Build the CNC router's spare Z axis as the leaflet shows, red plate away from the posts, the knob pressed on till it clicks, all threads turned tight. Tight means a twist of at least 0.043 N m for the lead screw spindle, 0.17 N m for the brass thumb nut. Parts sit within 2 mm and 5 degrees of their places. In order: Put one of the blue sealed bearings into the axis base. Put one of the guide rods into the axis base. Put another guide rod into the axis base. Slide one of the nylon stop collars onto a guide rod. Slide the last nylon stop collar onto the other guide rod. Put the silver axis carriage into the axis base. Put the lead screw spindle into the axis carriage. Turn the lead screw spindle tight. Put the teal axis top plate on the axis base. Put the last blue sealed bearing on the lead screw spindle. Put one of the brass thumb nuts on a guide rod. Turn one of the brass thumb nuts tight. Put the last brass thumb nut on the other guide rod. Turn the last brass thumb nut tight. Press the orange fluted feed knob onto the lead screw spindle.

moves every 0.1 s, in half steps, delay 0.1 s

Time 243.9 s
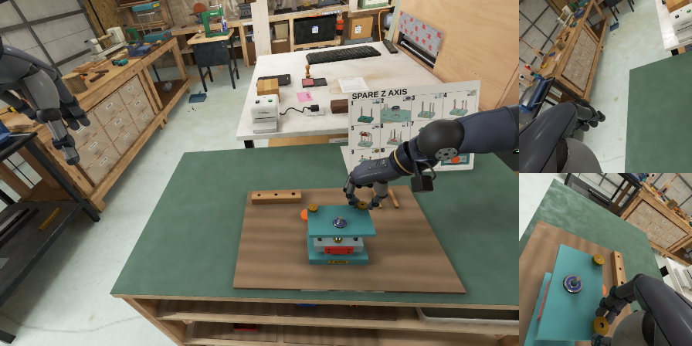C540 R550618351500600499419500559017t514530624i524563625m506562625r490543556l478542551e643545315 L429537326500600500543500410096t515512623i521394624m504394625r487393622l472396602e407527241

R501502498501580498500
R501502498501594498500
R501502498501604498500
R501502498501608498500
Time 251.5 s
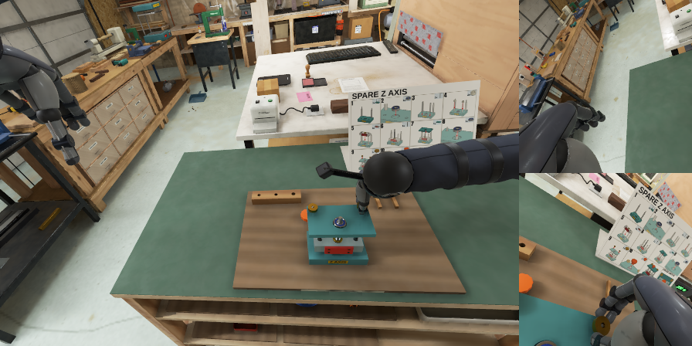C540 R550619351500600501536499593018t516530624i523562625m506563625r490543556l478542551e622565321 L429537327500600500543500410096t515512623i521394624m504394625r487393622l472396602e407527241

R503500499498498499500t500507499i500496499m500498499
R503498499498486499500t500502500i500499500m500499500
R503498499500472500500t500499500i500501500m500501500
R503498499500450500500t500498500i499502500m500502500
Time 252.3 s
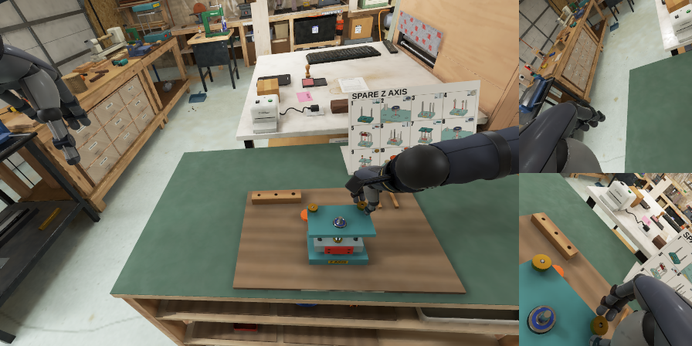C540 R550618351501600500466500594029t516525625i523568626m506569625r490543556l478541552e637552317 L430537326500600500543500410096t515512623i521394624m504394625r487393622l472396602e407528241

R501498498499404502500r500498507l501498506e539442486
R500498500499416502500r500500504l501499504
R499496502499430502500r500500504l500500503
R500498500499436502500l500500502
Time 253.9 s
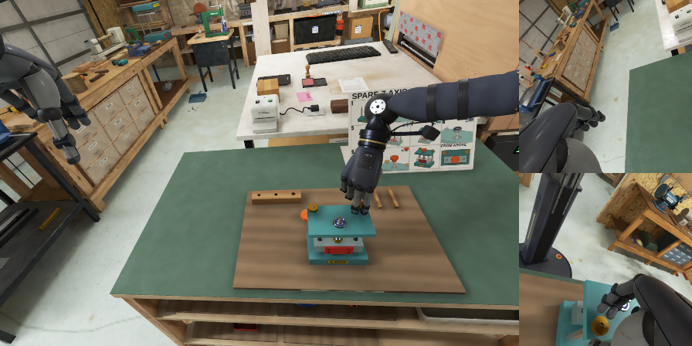C540 R550618351499600500464500407032t515523625i523570626m506570625r490540566l479539559e616546332 L429537327500600500543500410096t515512623i521394624m504394625r487393622l472396602e407527241

R500504500501396498500
R500504500501412498500
R500502500501432498500
R502502501501462496500
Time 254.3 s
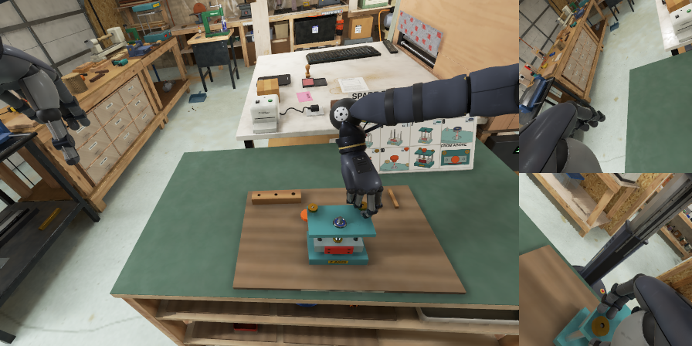C540 R550618351499600500528500404032t515523625i523570626m506570625r490540566l479539559e603546337 L429537326500600500543500410096t515512623i521394624m504394625r487393622l472396602e407528241

hold
R502500501
hold
Rt500505500i500495500m500496500
Rt500506500i500494500m500495500
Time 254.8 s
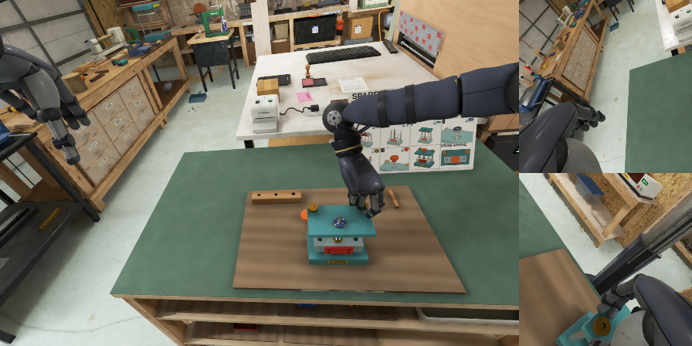C540 R550619351500600500533500406032t515523625i523570626m506570625r490540566l479539559e601546337 L430537326500600500543500410096t515512623i521394624m504394625r487393622l472396602e407528241

R500498500501500503500t500506500i500494500
Rt500505500i500493500m500495500
R500500500t500505500i500493500m500495500
Rt500502499i500498499m500499499
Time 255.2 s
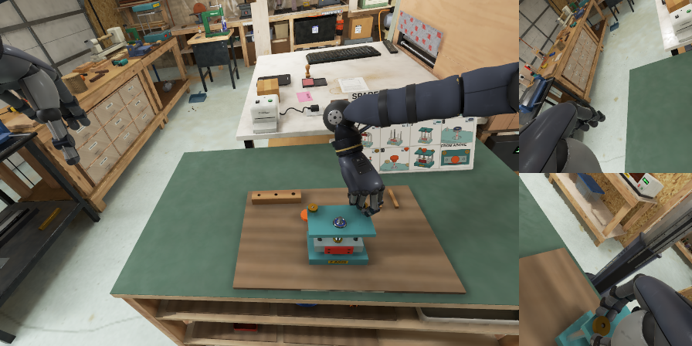C540 R550618351499600501533501406020t515529625i524563626m506565626r490540566l479539559e602546337 L429537326500600500543500410096t515512623i521394624m504394625r487393622l472396602e407528241

R500500500500504500500t501506498i500497498m500498499r500500499l500500499
R500500500500522500500t501511497i499495498m500497498r500500497l500500497e508494501
R500500500500546500500t501512496i499494498m500495498
R500500500500572500500t501512497i499493498m500495498r500500497
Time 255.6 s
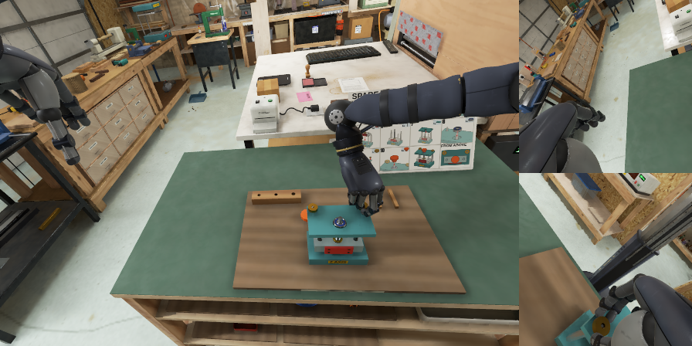C540 R550618351500600501522501402018t515531624i524563626m506564625r490540564l479539557e605545336 L429537327500600500543500410096t515512623i521394624m504394625r487393622l472396602e407527241

R501500498499592502500m500494498r500500497l501501498
R501500498499606502500l501501498e582498471
R503500499499614502500t502511497r500500497l501501498
R502500501499616502500r500501497l500500498
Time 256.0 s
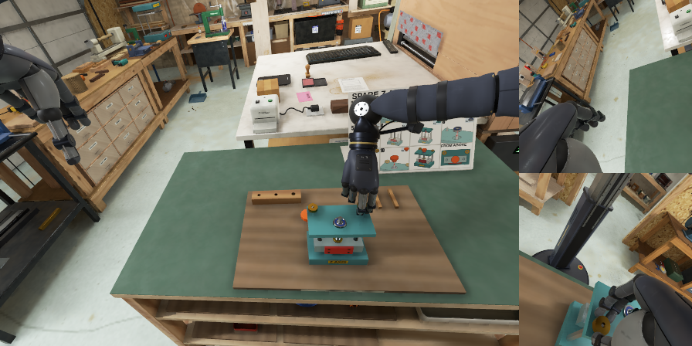C540 R550619351500600501453501412017t514531624i524562625m506564625r490540561l479540555e621546330 L430537326500600500543500410096t515512623i521394624m504394625r487393622l472396602e407528241

R500500500499612502500e586482453
R500500500502602501500t503511497i498493498m500495498r500501497l500500498
R502500501502590501500
R502500501501580503500
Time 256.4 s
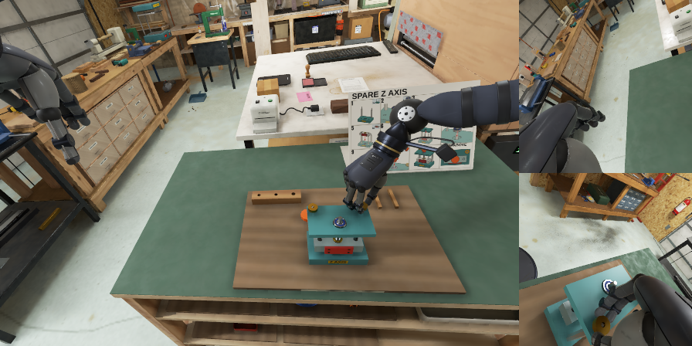C540 R550619351501600500404501472017t515531624i524562626m506564625r490541558l479540553e636542322 L430537326500600500543500410096t515512623i521394624m504394625r487393622l472396602e407527241

R502500501499570502500r500501499l500501499
R502500501500562500500
R500500500500560500500
R500500500500560500500r499502499e517512482
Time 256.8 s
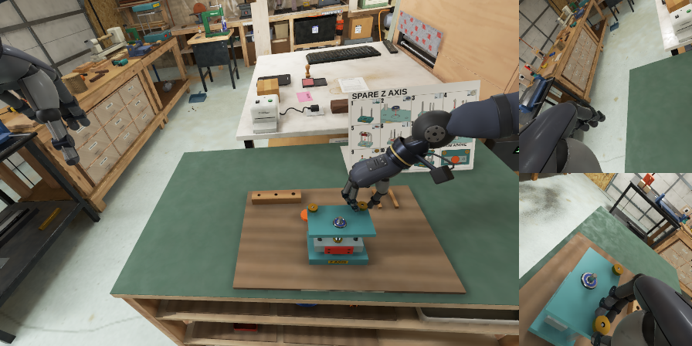C540 R550619351500600500403500523017t515531624i524563626m506564625r490542556l478541551e641539318 L429537326500600500543500410096t515512623i521394624m504394625r487393622l472396602e407527241

R500500500500562500500
R502500501500562500500
R500500500500564500500
R500500500500574500500
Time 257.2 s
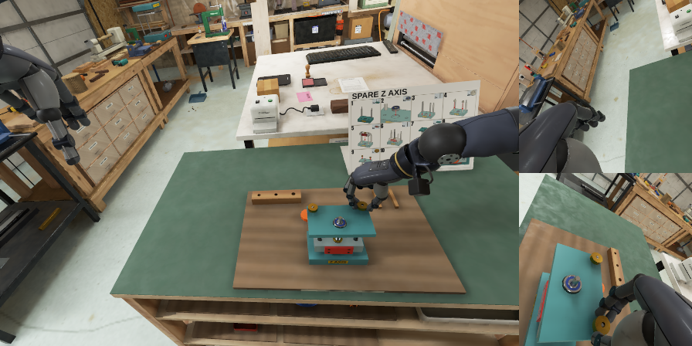C540 R550619350500600500422500563017t515531624i524563626m506564625r489543556l478541551e642544315 L429537326500600500543500410096t515512623i521394624m504394625r487393622l472396602e407527241

R500500500500588500500
R499500502502600501500
R499500502500606500500
R499500502500604500500e423562526
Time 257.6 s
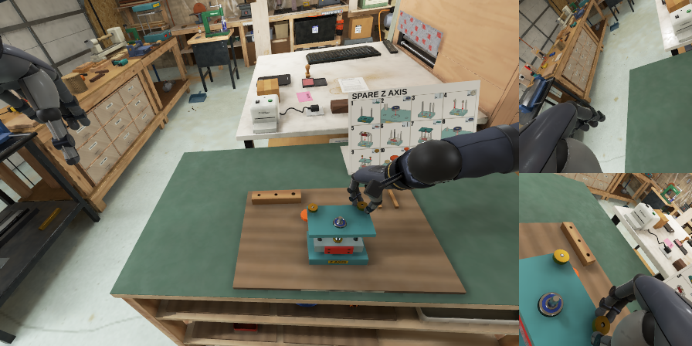C540 R550619350499600500479500598017t516531624i524563626m506564625r489543556l478541551e633556318 L429537326500600500543500410096t515512623i521394624m504394625r487393622l472396602e407527241

R502500501501588498500
R502500501501562498500
R502500501499530497500
hold
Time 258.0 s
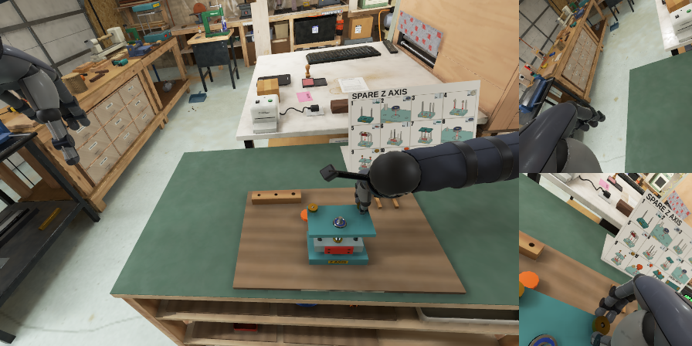C540 R550619351499600501534500594017t516531624i524562626m506563625r489543556l478541551e622564321 L429537327500600500543500410096t515512623i521394624m504394625r487393622l472396602e407527241

hold
hold
R502500501500488500500t501507498i499495499m500498499
R502498501500472500500t500501500i500499500m500499500
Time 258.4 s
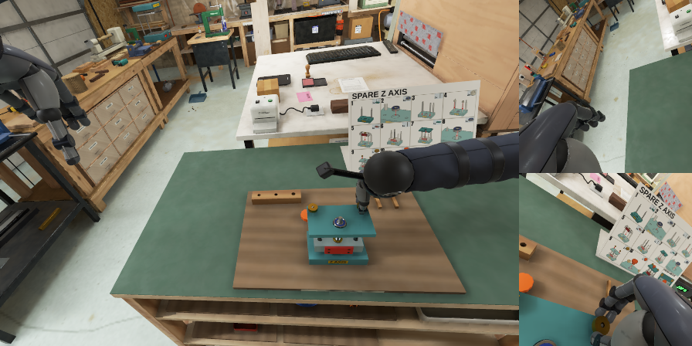C540 R550619351500600500534500594017t516531624i524562626m506563625r489543556l478541551e623564321 L429537326500600500543500410096t515512623i521394624m504394625r487393622l472396602e407527241

R503496499500450500500t500499500i500501500m500501500
R502496501500428500500t499498500i500503500m500503500
R503496499500410500500t499497500i500504500m500504500e570438482
R501496498500398500500t499495499i500507499m500506500r500499501l500499501
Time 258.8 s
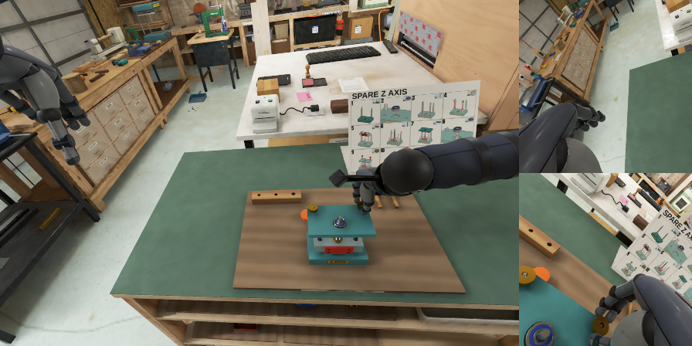C540 R550618351500600500493500600022t516527625i524565626m506565625r489543556l478541551e634555318 L429537327500600500543500410096t515512623i521394624m504394625r487393622l472396602e407527241

R501496498500398500500m500504500l500499504
R501498498499404502500t499497500i500503500r500498506l500499503e538440488
R500498500499416502500r500499504l501499506
R499498502499430502500r501497504
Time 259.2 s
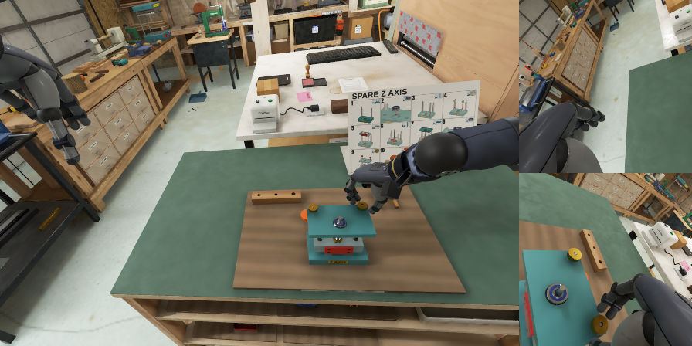C540 R550618350501600500429501570032t515523624i524571625m506570625r490541559l478540554e642543316 L430537326500600500543500410096t515512623i521394624m504394625r487393622l472396602e407528241

R500500500499438502500r500499505l501499504
R500498500499442502500
R499498502499442502500r500501503
R499500502499440502500
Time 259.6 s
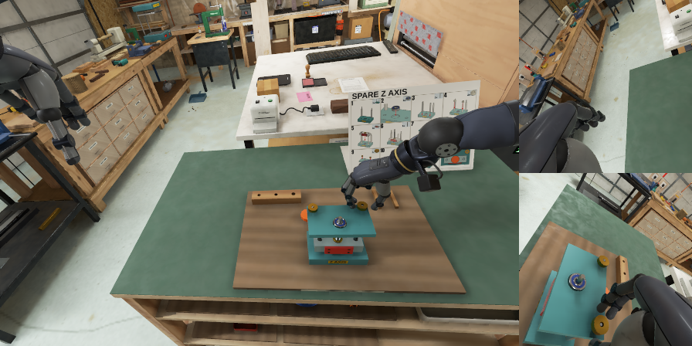C540 R550618351501600500405500531032t515523624i524570626m506570625r490540565l478539559e642540317 L429537326500600500543500410096t515512623i521394624m504394625r487393622l472396602e407528241

R500500500500440500500r500500501
R498498499500438500500e476506519
R498500499500426500500
R497500501500414500500e450514536
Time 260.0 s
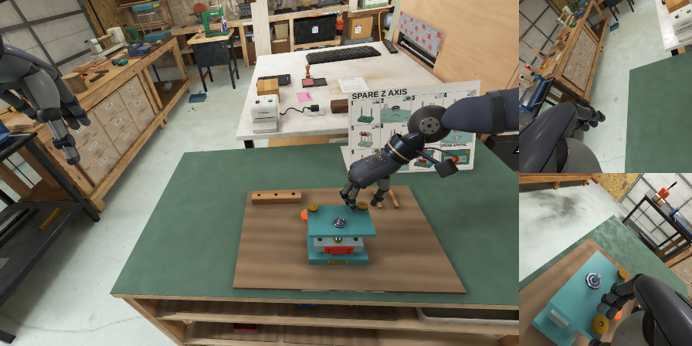C540 R550618351500600500401500485032t515523624i524570626m506570625r490540566l479539559e636541322 L430537326500600500543500410096t515512623i521394624m504394625r487393622l472396602e407528241

R498500499500404500500
R499498502500396500500
R498500499500392500500e415516543
R498502499501390498500
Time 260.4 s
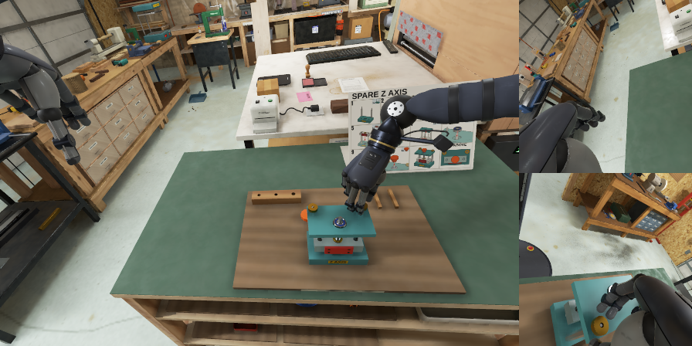C540 R550618351499600500436500423032t515523624i524570626m506570625r490540566l479539559e621545330 L430537327500600500543500410096t515512623i521394624m504394625r487393622l472396602e407527241

R500504500501390498500e409502536
R500504500501392498500
R500504500501408496500
R500504500503428497500
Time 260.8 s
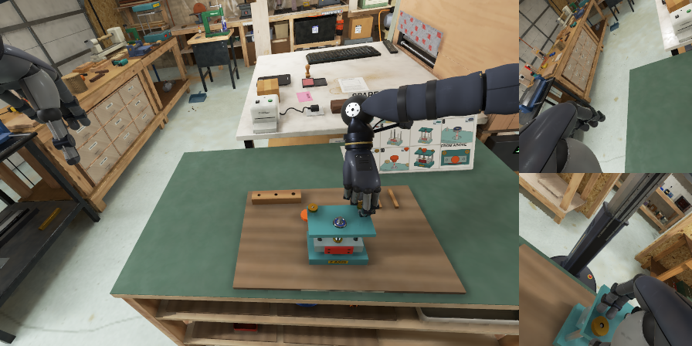C540 R550618351498600500510500401032t515523624i524570626m506570625r490540566l479539559e604546336 L429537326500600500543500410096t515512623i521394624m504394625r487393622l472396602e407527241

R501502503503456499500
R502500501
hold
R502500501501500498500
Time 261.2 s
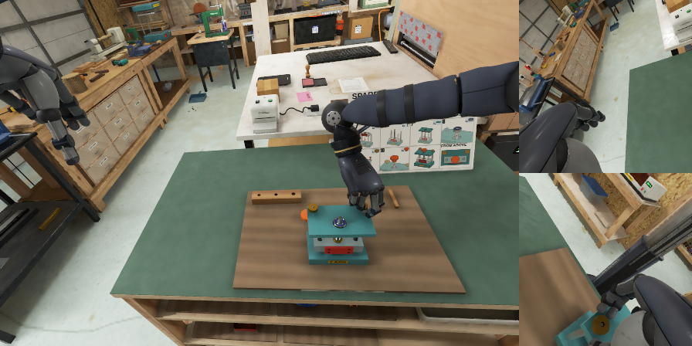C540 R550619351499600500536501407032t515523624i524570626m506570625r490540566l479539559e601545337 L429537326500600500543500410096t515512623i521394624m504394625r487393622l472396602e407527241

R500500500
Rt500503500i500496500m500498501
Rt500506500i500494500m500496501
R501500498498500499500i500493500m500495500
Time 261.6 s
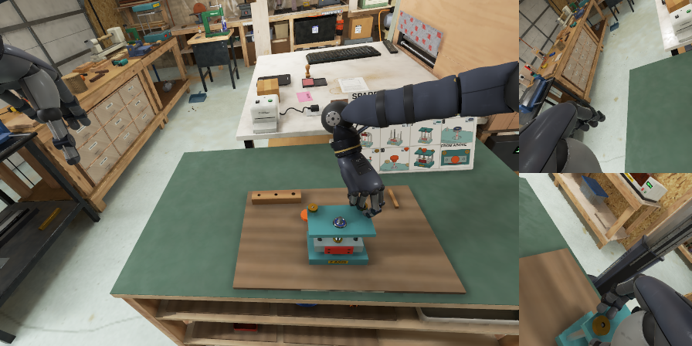C540 R550619351500600500536501407030t515524624i524568626m506569625r490540566l479539559e601545337 L429537326500600500543500410096t515512623i521394624m504394625r487393622l472396602e407527241

Rt500505500i500493500m500494500
Rt500505500i500493500m500494500
Rt500499500i499498500m500495500
R500500500500502500500t500504499i499496499m500499499
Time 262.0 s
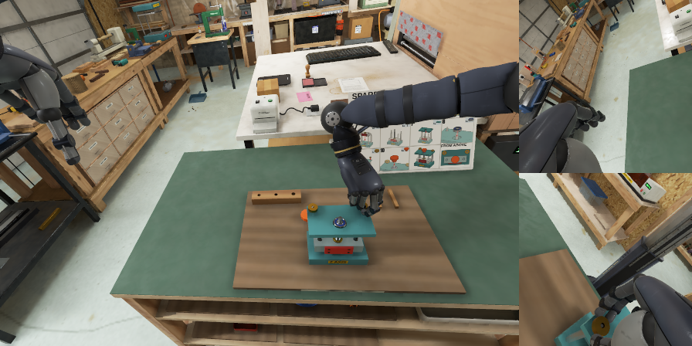C540 R550619351500600500536500407019t515528625i525562627m506563626r490540566l479539559e601546337 L430537326500600500543500410096t515512623i521394624m504394625r487393622l472396602e407527241

R499502502500518500500t501509498i499495498m500497498r500500498l500500499e509494499
R499502502500542500500t501512497i499494498r500500497l501500497
R502500501502568501500m500496498
R502500501502590501500i499494498r500500497l501501497
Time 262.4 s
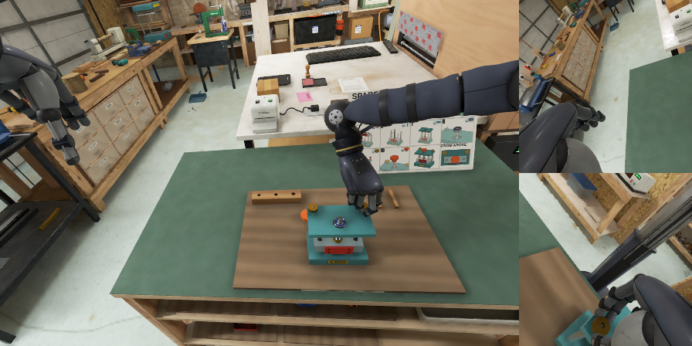C540 R550619351500600500515500401018t514530624i524562626m506563625r490540564l479539557e606546336 L429537326500600500543500410096t515512623i521394624m504394625r487393622l472396602e407527241

R502500501500604500500i499493498m500495498r500500497e576498475
R501500498500612500500t503510497l500500498
R501500498502616501500r500500497l500500498
R502500501501616503500l500500498e592484453
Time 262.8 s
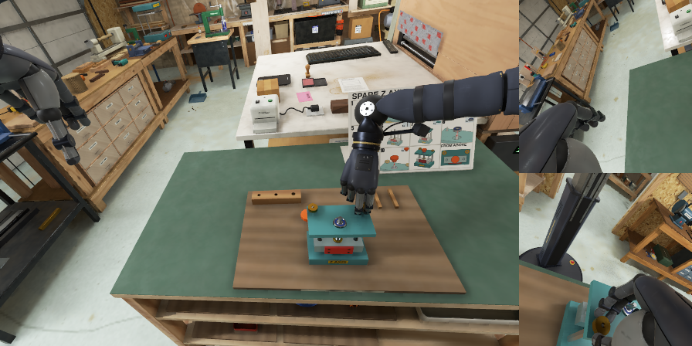C540 R550619351501600500441501419017t513530624i525561626m506563625r490540561l479540555e624545329 L429537326500600500543500410096t515512623i521394624m504394625r487393622l472396602e407528241

R502500501501606503500
R502500501502596501500r500501498l500501498
R502500501502588501500
R502500501502576501500
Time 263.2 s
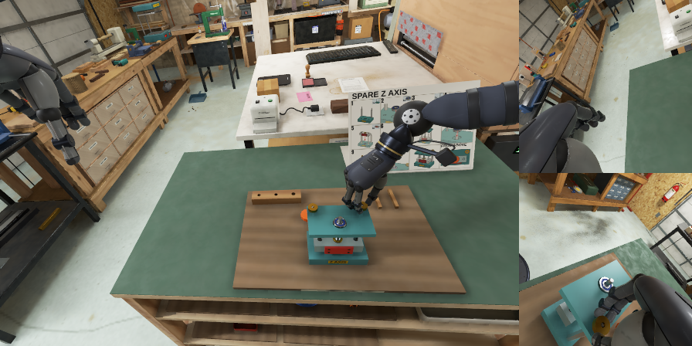C540 R550619351501600500401501483017t514530624i525562626m506563625r490540558l478540552e637541321 L429537326500600500543500410096t515512623i521394624m504394625r487393622l472396602e407527241

R503500499502566501500t504510498r500501499l500501499
R503500499502560501500
R501500498500560500500e518518479
R501502498500564500500t503510497i498492497r499501499
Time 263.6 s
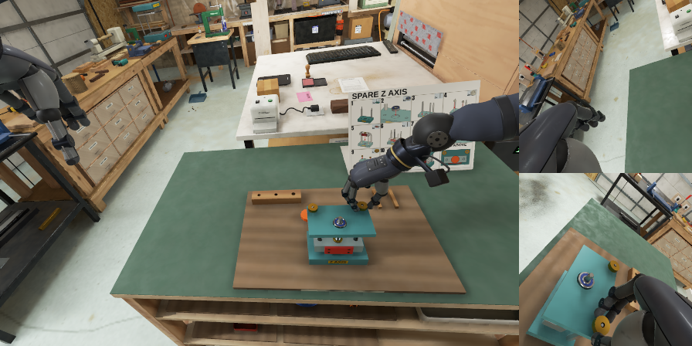C540 R550619351501600500405501531017t515530624i525562626m506563625r490541557l478541551e642541317 L429537326500600500543500410096t515512623i521394624m504394625r487393622l472396602e407527241

R501502498500566500500
R501500498502568501500
R501500498503580499500
R501500498501594498500
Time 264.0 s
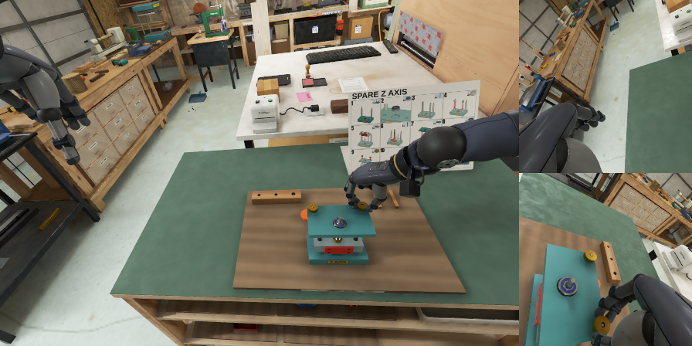C540 R550619351500600500432500573017t515531624i525562626m506563625r490542556l478542551e641547315 L429537326500600500543500410096t515512623i521394624m504394625r487393622l472396602e407527241

R500500500501604498500
R500500500501608498500
R500500500501598498500
R499500497501582498500
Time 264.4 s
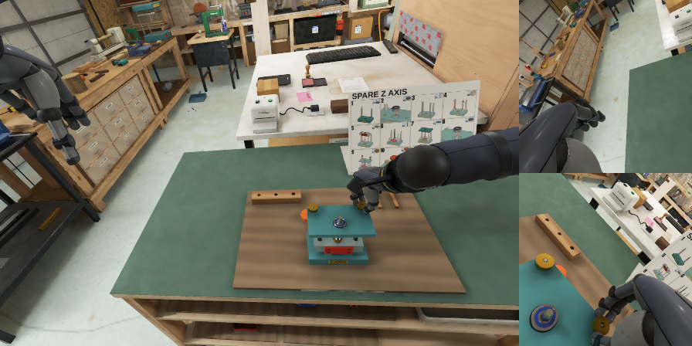C540 R550619351499600500501500600017t516530624i525562626m506563625r490542556l478542551e629561319 L429537326500600500543500410096t515512623i521394624m504394625r487393622l472396602e407527241

R499500497501554498500
R501500498
R501498498499504497500
hold
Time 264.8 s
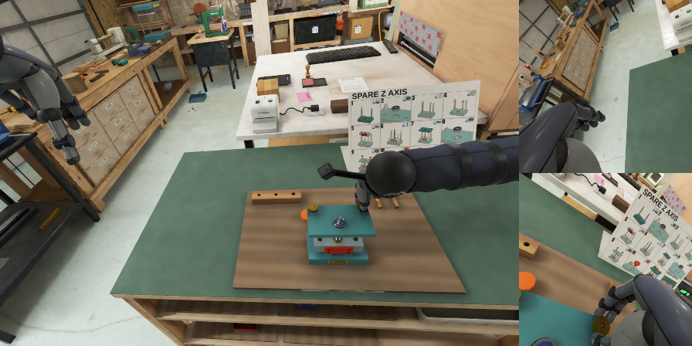C540 R550619351499600500532500595017t515530624i525562625m506563625r490542556l478542551e622566320 L429537327500600500543500410096t515512623i521394624m504394625r487393622l472396602e407527241

Ri498493498r500501500
R501500498501494498500t501505499i499497499m500498499
R501498498500480500500t500499500i500501500m500501500r500499500
R501498498500460500500t500498500i500502500m500502500r500499500e535470497
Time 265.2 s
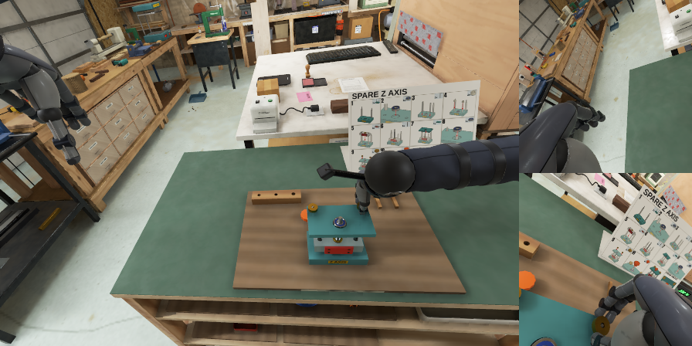C540 R550619351501600500529500596018t515529624i524562626m506563625r490543556l478542551e624565320 L429537327500600500543500410096t515512623i521394624m504394625r487393622l472396602e407527241

R501496498500438500500t500497500i500502500m500503500
R500496500500418500500t500496500i500503500m500504500
R503496499497404501500t500495500i500506500m500505500r500499502l500499502
R503496499499400502500t500497500m500504500r500499504l500499503
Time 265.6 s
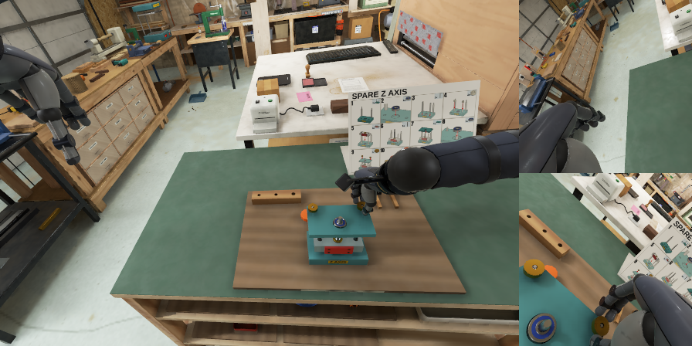C540 R550619351501600500479500598026t515526624i525566626m506567625r490542556l478542551e636554317 L429537326500600500543500410096t515512623i521394624m504394625r487393622l472396602e407527241

R502496501499404502500l501497504e544436488
R500498500499412502500i499501500r500500506l501499505
R499498502499426502500
R499500502499436502500r500500504l500500503e501464511
